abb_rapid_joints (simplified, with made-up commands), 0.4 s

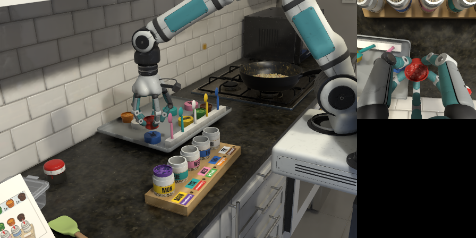R joints -22 23 97 0 60 -18, 566 204 147, 1 -1 -100, 76 65 0, 45, tips 0 -31 146, 29 -9 146, 18 25 146, -18 25 146, -29 -9 147. Torso joints 701. Base. Camera -153 1090 616, 53 -76 -38, -83 -56 -4
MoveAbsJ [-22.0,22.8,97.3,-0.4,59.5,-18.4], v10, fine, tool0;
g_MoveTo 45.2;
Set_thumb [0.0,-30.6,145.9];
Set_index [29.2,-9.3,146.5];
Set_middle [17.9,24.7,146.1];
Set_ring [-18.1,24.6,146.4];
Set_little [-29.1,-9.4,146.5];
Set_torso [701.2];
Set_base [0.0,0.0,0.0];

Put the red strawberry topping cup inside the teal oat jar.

MoveAbsJ [-32.9,15.4,109.1,-0.2,55.5,-0.9], v300, fine, tool0;
g_MoveTo 30.5;
Set_thumb [0.0,-20.3,141.6];
Set_index [13.3,-3.8,139.4];
Set_middle [9.7,13.5,140.1];
Set_ring [-9.8,10.9,140.2];
Set_little [-13.1,-3.6,139.4];
